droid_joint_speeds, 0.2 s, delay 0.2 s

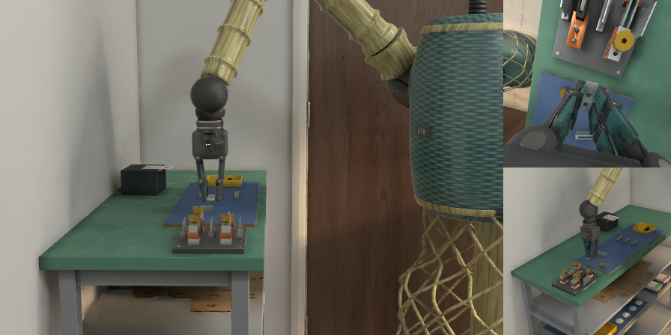R joints 136 6 18 106 -28 -37 146, 718 -104 84, -1 0 -100, 92 -39 -1, 18. Torso joints 635. Camera 1219 1398 394, -37 -92 -16, -93 37 0

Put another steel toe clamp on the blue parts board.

[-0.13, 0.03, -0.09, 0.00, -0.07, 0.15, -0.03, 0.89, 0.006]
